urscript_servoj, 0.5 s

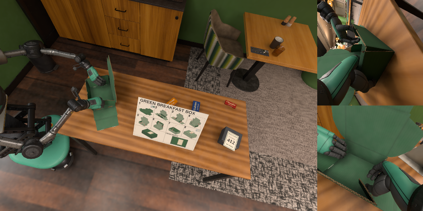R joints 52 21 -29 91 39 -73 34, 640 -80 48, -3 38 -92, 100 8 0, 18, tips 14 31 124, 21 64 125, 4 63 125, -12 64 121, -28 66 109. L joints 77 35 -65 71 91 -47 -87, 702 110 31, 62 -2 -79, 9 100 4, 30, tips 16 -28 123, 20 -75 125, 4 -70 125, -13 -67 122, -27 -69 109. Torso joints 169. Base. Camera 792 -729 1065, 23 43 -87, 94 -32 9
servoj([0.9115, 0.3751, -0.5017, 1.5884, 0.6736, -1.2754, 0.5852]) # right
rq_move(208) # right
set_thumb([0.014, 0.031, 0.124]) # right
set_index([0.021, 0.064, 0.125]) # right
set_middle([0.004, 0.063, 0.125]) # right
set_ring([-0.012, 0.064, 0.121]) # right
set_little([-0.028, 0.066, 0.109]) # right
servoj([1.3481, 0.6074, -1.1427, 1.2411, 1.5929, -0.8214, -1.5102]) # left
rq_move(176) # left
set_thumb([0.016, -0.028, 0.123]) # left
set_index([0.020, -0.075, 0.125]) # left
set_middle([0.004, -0.070, 0.125]) # left
set_ring([-0.013, -0.067, 0.122]) # left
set_little([-0.027, -0.069, 0.109]) # left
set_torso([0.169])
set_base([0.000, 0.000, 0.0000])

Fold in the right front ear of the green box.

servoj([0.8712, 0.3852, -0.5319, 1.6870, 0.6545, -1.2964, 0.6698]) # right
rq_move(207) # right
set_thumb([0.016, 0.030, 0.125]) # right
servoj([1.3472, 0.6034, -1.1425, 1.2338, 1.5946, -0.8224, -1.5128]) # left
rq_move(215) # left
set_thumb([0.020, -0.055, 0.113]) # left
set_index([0.021, -0.058, 0.121]) # left
set_middle([0.005, -0.059, 0.122]) # left
set_ring([-0.013, -0.068, 0.122]) # left
set_base([0.000, 0.000, 0.0003])
